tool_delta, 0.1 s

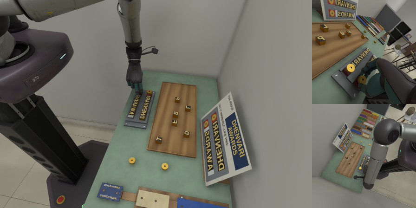R -80 559 620, 1 100 -1, 5 -1 -100, 18, tips 14 30 124, 24 61 125, 6 63 125, -10 43 55, -22 42 51. Base. Camera 610, 1 73 68, 100 -1 0

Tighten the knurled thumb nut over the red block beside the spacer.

R501499500501500521487t500499500i500501500m500501500r500499500l501499501
